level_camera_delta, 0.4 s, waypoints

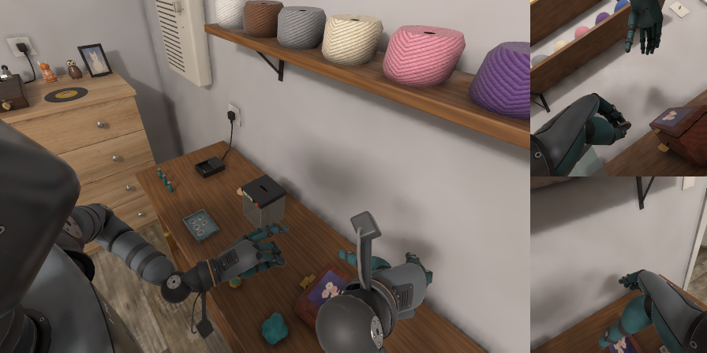R 204 393 250, 5 63 78, 100 1 -8, 96, tips 15 -12 123, 21 106 124, 4 106 125, -13 107 122, -28 104 102. L 32 546 335, 74 58 34, -53 81 -24, 2, tips 16 -42 125, 22 -59 127, 4 -58 126, -15 -128 112, -33 -115 94. Camera 687, 1 64 77, 100 -2 0

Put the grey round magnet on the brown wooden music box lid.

R500500500500500500500 L595507496499521500498t501489496i499509497m500506497r500500500l500499499
